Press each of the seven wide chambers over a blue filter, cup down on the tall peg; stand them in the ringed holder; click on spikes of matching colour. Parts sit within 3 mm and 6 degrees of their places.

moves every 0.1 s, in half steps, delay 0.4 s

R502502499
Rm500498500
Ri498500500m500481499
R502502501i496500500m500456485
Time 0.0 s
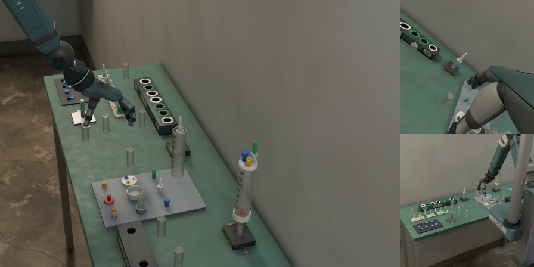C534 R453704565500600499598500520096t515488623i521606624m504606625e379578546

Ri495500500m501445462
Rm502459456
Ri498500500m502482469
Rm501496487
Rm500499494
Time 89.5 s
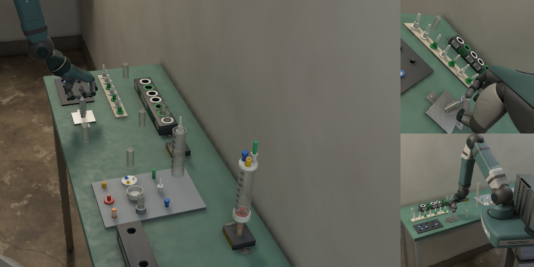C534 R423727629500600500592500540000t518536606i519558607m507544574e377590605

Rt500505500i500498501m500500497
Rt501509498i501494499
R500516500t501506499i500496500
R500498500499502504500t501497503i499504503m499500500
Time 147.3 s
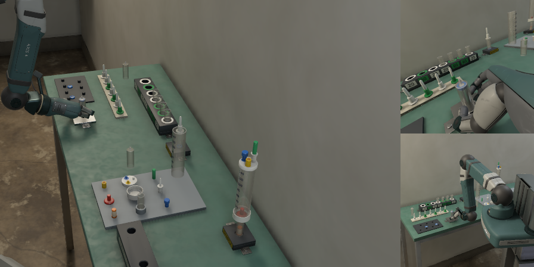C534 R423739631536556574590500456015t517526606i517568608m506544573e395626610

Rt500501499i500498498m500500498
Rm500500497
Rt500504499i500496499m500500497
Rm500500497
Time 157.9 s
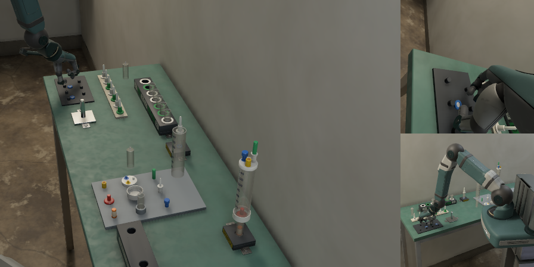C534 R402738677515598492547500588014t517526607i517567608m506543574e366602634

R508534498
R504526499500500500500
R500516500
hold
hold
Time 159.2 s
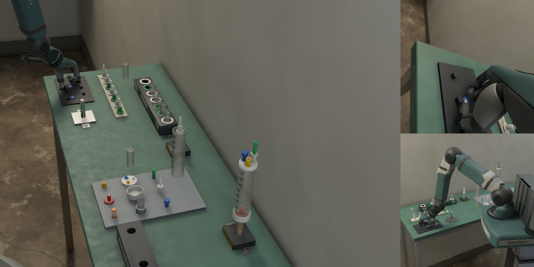C534 R403744677515598492548500588007t517531606i518561608m506543574e368607636

Rt501504497i501495496m500500497
Rm500500497
R500500500t500505498i501493497m500500497
R501484498m500500497
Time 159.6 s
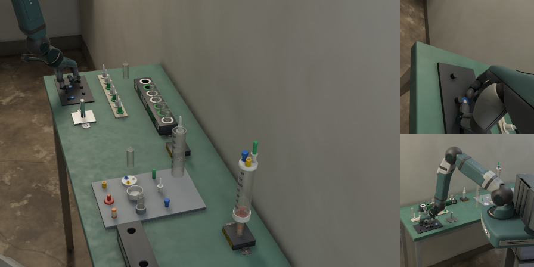C534 R403744677515598491548500588006t517531606i518559608m506543574e368607636

R506466490500502500500m500500497
R517450464500508500500
R530444436500516500500m500500497
R541448414500520500500
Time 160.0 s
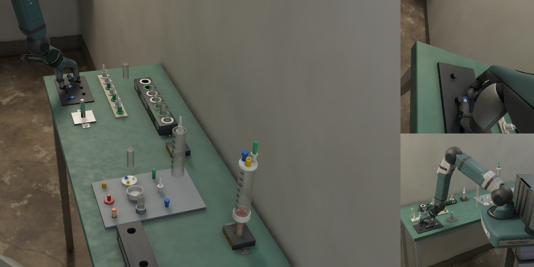C534 R403744677515598491548500588005t518532606i518560608m507543570e368607636

R544458403500524500500m500500497
R546470396500526500500
R549476391500526500500
R549484391498526501500m500501498
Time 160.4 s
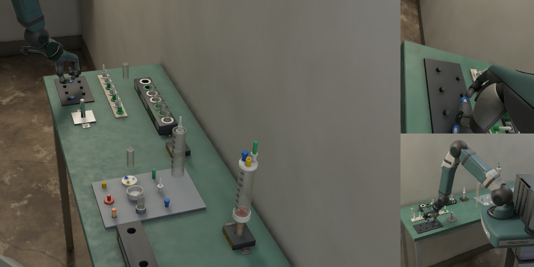C534 R407733668514599491554500584005t518532607i518560608m507544566e367598629

R549490393498526501500
R543498407498524501500
R532504429500518500500
R518506460500510500500
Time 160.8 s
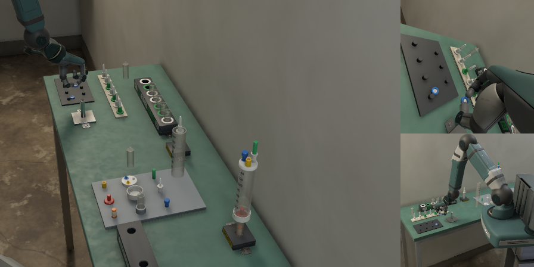C534 R415726647513599489569500573005t518532607i518560608m507544564e370590616

R508504483
hold
hold
hold
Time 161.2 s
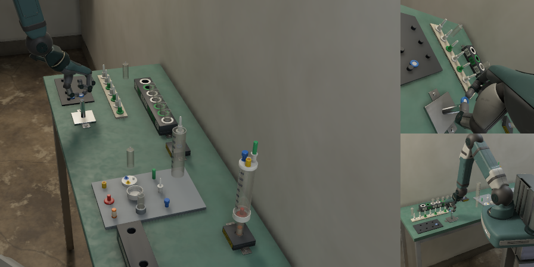C534 R422726630510599487579500562006t518532607i518560608m507544563e374589606

R502502499
R502502499500500500500
hold
R502502499
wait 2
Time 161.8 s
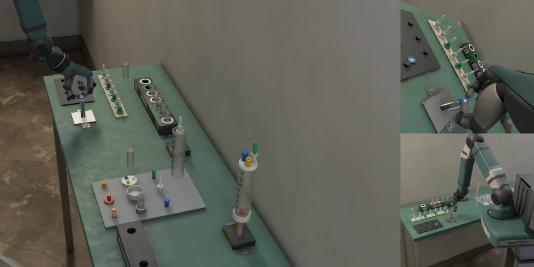C534 R423726629510599486579500561006t518532607i518560608m507544563e375589605

R502508501
R502512501
R502514501
R501512502t499504497i501495498
R500508500t500501499i500498499
Rt501499500i500501500
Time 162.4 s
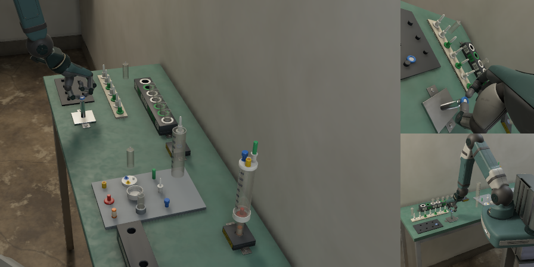C534 R423727629510599486579500561006t518532607i518560608m507544563e375589605

Rt501496500i500503499
Rt500494502i499505500
Rt499494500i499507500m500499505
Rt499497500m500498507
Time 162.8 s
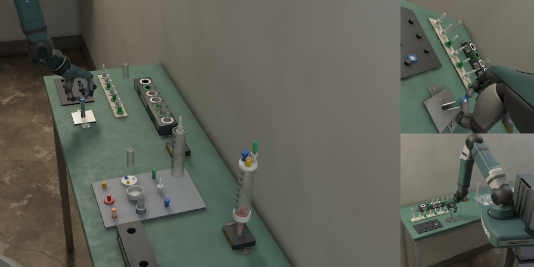C534 R423728629510599486579500561005t517532606i518560608m507544563e376591606

Rm500499509
hold
Rm500501504
hold
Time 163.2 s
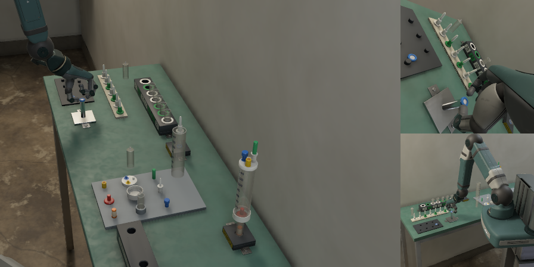C534 R423728629510599486579500561014t517526607i517566608m507544565e377591606

Rm500500502
hold
R502500499t500499500i500502500
R507490494500502500500
R514482484500506500500
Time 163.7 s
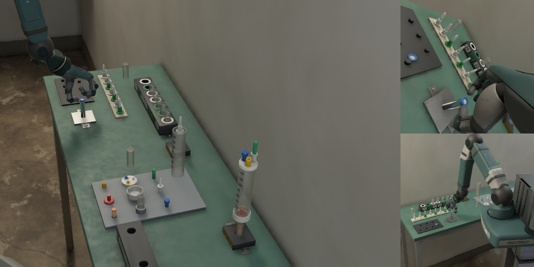C534 R423728629510599486579500561015t517526607i517568608m507543573e377591606

R530482458502516501500
R548488435503526503500
R561494419505532503500
R567498411507534502500
R567500407507534502500
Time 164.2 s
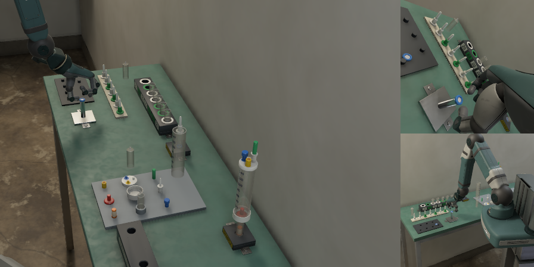C534 R425726626510599486581500559017t517525607i517570608m507543574e376589604

R567502407507534502500
R567504405507534502500
R567506405509534502500
R565506405508532500500
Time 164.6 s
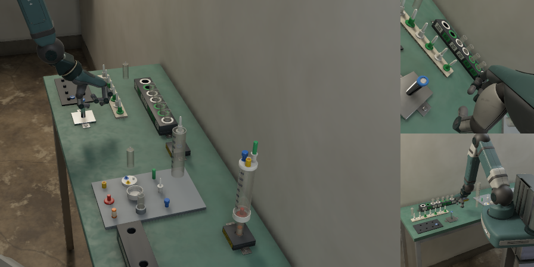C534 R437724610505599489592500539017t517525607i517570608m507543574e379589595

R565508405506530500500
R564510408506528500500
R562512410506528500500
R552512425504522499500
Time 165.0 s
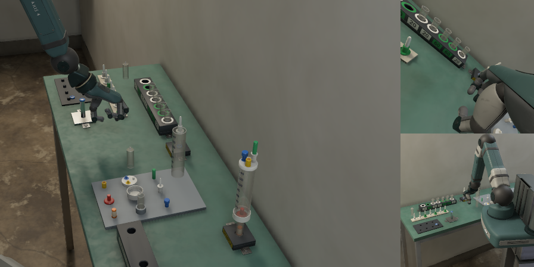C534 R450725592501600494599500515017t517525607i517570608m507543574e383592585

R538510444502514499500
R521506469
R507502488499502498500
hold
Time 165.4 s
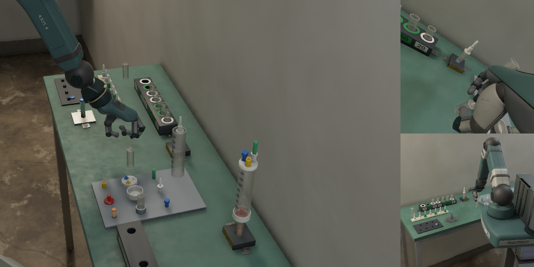C534 R462726576499600499600501497017t517525607i517570608m507543574e388598576

hold
R502502499500500500500
hold
R502510499
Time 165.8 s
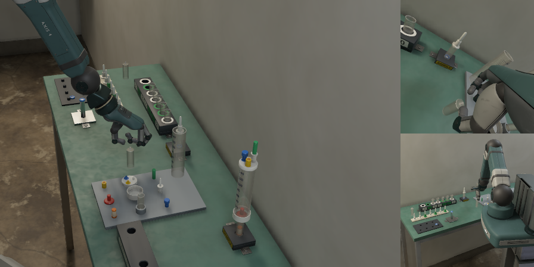C534 R467727568500600500600500490017t517525607i517570608m507543574e390601572

R500524500
R501534502
R502536501
R501530502
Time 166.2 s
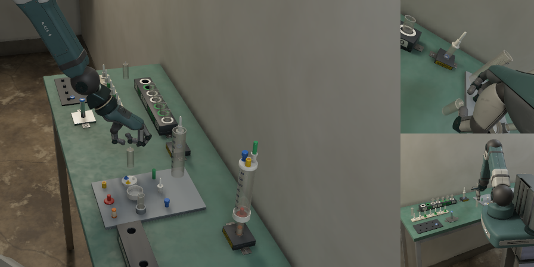C534 R467727568500600500600500490017t517525607i517570608m507543574e390601572

hold
hold
hold
Rt501505500i501495500
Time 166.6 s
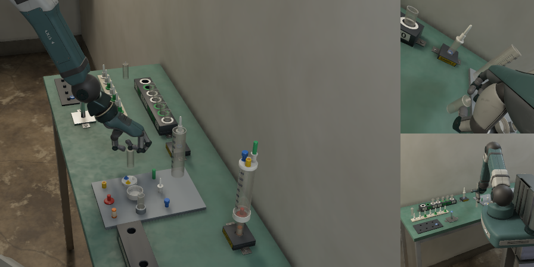C534 R467733568500600500600500490017t517525607i517570608m507543574e392605572

R502502499
Ri500495500
Ri500495500
Ri500495500
Rt499498499i500499499
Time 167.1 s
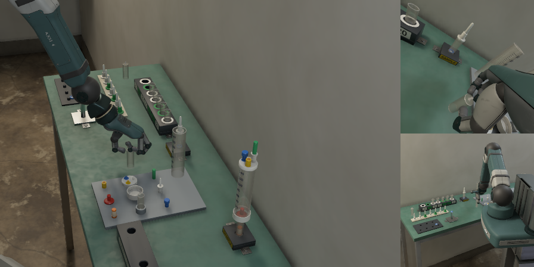C534 R467735568500600500600500490016t517526607i517569608m507543574e393607572

Rt499500498i500499498m500500499
Rt500503498i501497498m500500497
Rt501505498i501496498
Rm500500497
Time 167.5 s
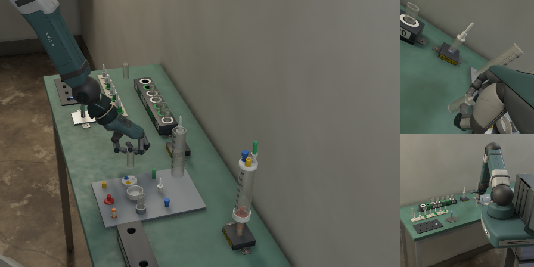C534 R467735568500600500600500490009t518529607i518563608m507543574e393607572

R497492503t501505499i501494499m500500497
R494476510t500503499i500495499m500500497
R482458526500496500500t500501499i500497499m500500497
R464446549500490500500t500501499i500497499m500500497
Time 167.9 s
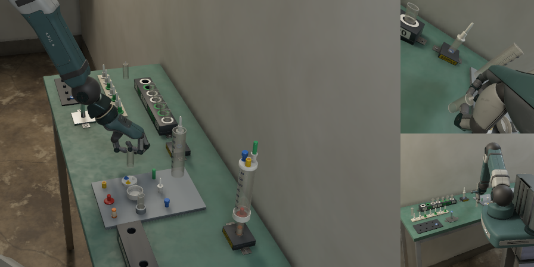C534 R467735568500600500600500490008t518530606i518562607m507543572e393607572

R451444570500486500500
R444452582501484502500m500501498
R439462587501482502500t500502499i501496498
R438468590501480502500t500503499i501495498m500501498
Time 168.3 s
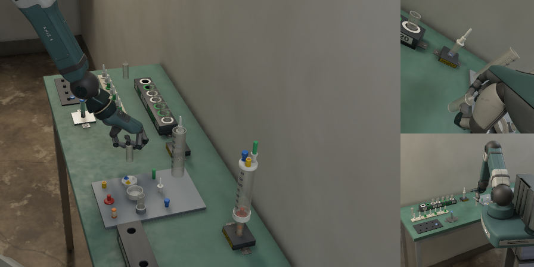C534 R465730570500600500600500491008t518530606i518562608m507543568e391602573

R436474592501480502500t500503498m500501498
R435478595501480502500t500504498i501494498
R434484597501478502500m500500498
R434486597500476500500i501494497m500500499
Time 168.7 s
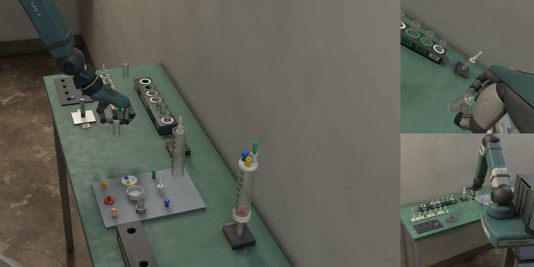C534 R456720583500600500600500501008t518530606i518562608m507544566e382590580

R434490597500476500500
R434496597501474502500
R442502589501476502500
R452506574502482499500
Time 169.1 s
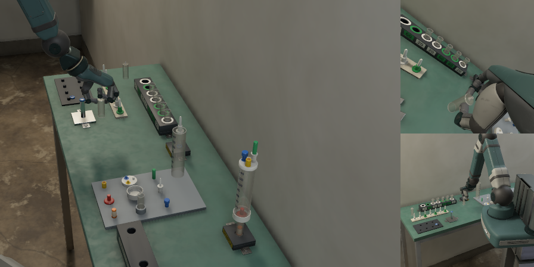C534 R440714604500600500598500517008t518530607i518562608m507545564e374583589

R468508550502488501500
R484506525
R496504509t500502498i501496498
Rt500500499i501497499m500500501
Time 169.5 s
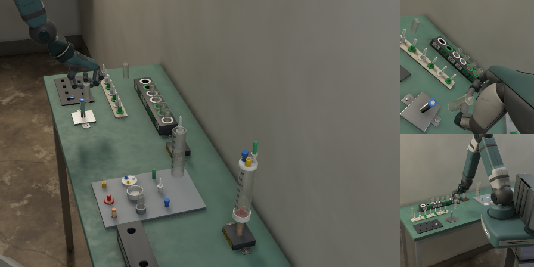C534 R427712622500600499594500535008t518530607i518562608m507545563e368580597

Rt500501499m500500502
Ri500497499m500499503
hold
R501502502
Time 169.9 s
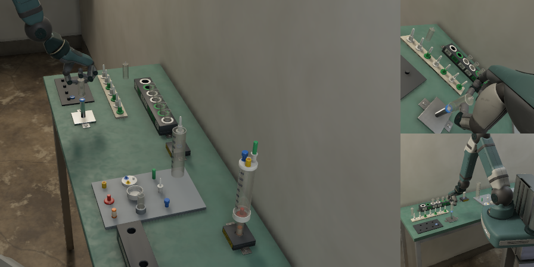C534 R423713628500600500592500539008t518530607i518562608m507545563e366580600

hold
hold
hold
R500508500497496497500t500503499i501495498
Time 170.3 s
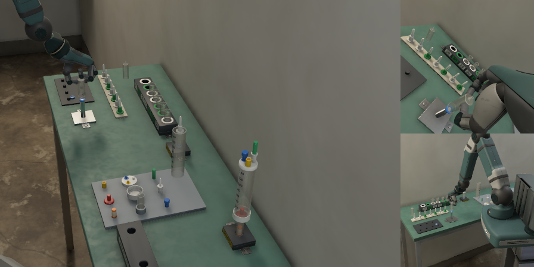C534 R423713629500600500592500539008t518530606i518562608m507544565e367580600

R500514500496492495500t500505498i501493497m500500499
R501520502m500501498
R502522501499498498500t500507497i501492497
R502526499m500501498
R502532499
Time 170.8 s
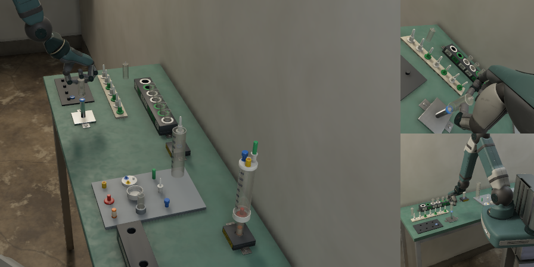C534 R423714629500600500591500540008t518530607i518562608m507544566e367580600

R500544500
R501554502
R500552500
R500540500t500505497i501494497
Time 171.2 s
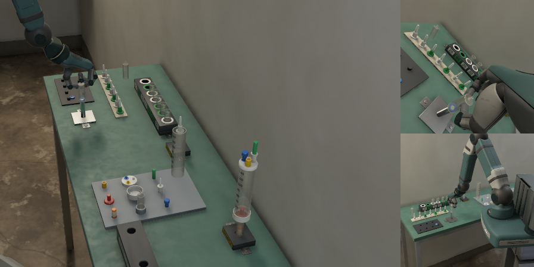C534 R423717629502600499590499543008t518530607i518561608m507545564e370583602

R502522499t500502499i500498499
Rt500499500i500501500
Rt500496501i500503500
Rt499494501i499505500
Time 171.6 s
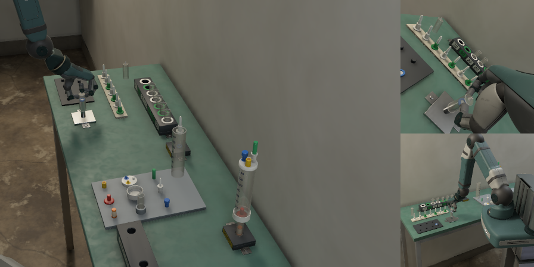C534 R423726629502600499590499543008t518530607i518561608m507545563e377590605

Rt499494501i499506499m500499505
Rt499498499m500500506
Rt500501498i500501499m500500506
R500500500t500502499m500500505
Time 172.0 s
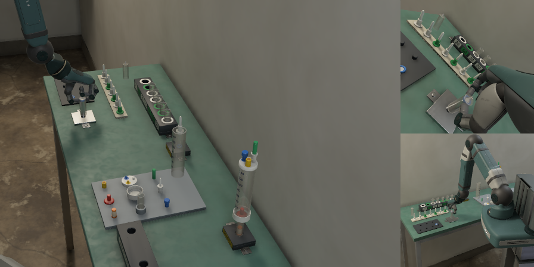C534 R423730629502600499590498543011t518529607i518563609m507545563e378592605

R500486500501504504500m500499505
R501474502504506505500
R502478501
R500492500501502502500
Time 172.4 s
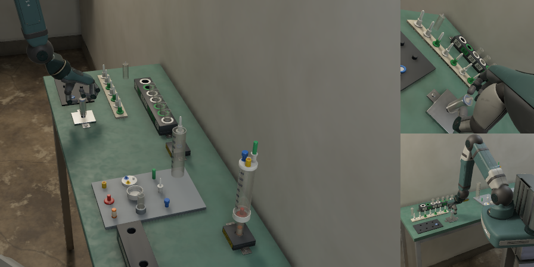C534 R423730629502600499590498543018t517525607i517569608m507545569e378592605

hold
Rt501504499i501495500
hold
Rt500504500i500495500
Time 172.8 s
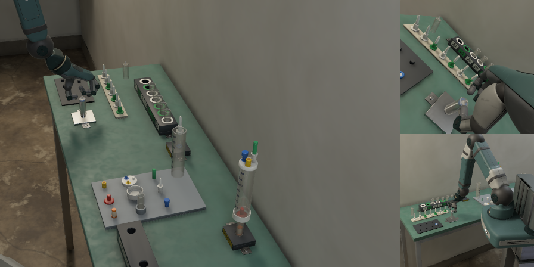C534 R423726629500600500592500540015t517526607i517568607m507544574e376589604

Ri500495500
Rt500502500
Rt500502500
Rt500503500
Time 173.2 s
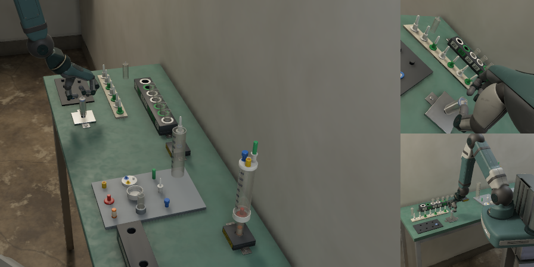C534 R423726629500600500592500540011t518528606i518564608m507544574e375589604

Rt500501500
Rt501502498i501496498m500500499
Rt500502500i500499500m499500501
R502504501t500504499i500496499m499500500
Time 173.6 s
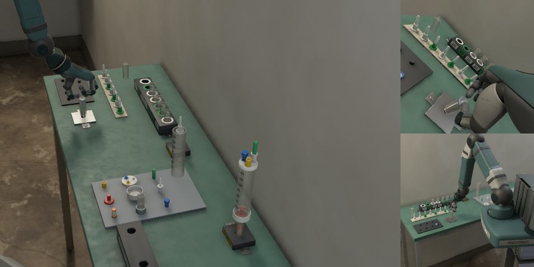C534 R423726629500600500592500540005t517532606i518560608m507544574e375589604

R500510500t500500501i500501501m500500501
R500516500t500500501i500502501
R500518500t500499501
R500520500
R498526499
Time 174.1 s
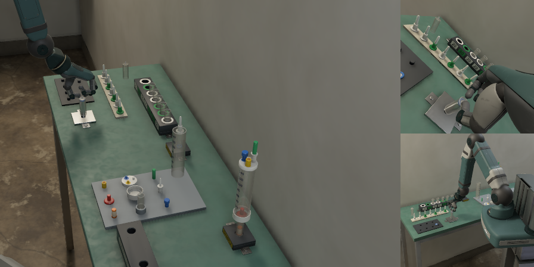C534 R423726629500600500592500540001t518535606i518558607m506544574e376589604

R498532499i499502502
Rt500498503
Rt500499503i499502503
R500528500t501504500i500498501m500500498
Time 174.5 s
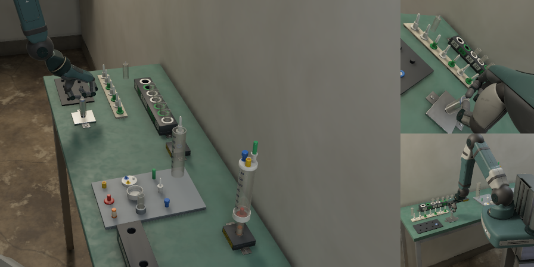C534 R423727629500600500592500540000t518536605i519558606m506544574e377590605

Rt501509498i501494499m500500497
R500524500t501510497i501492498
R502508501t501502501i500498501
R502492501501504504500t501493504i499507503m500500502
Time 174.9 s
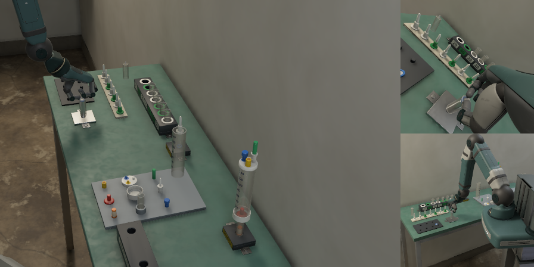C534 R422728629501600501592499540000t517536604i519559605m507544574e378591605

R504486501514522505500t500485504i498513504
R504488499528540505500t499487502i498513503
R499492496538550504500t499490501m500500501
R497496497545556504500
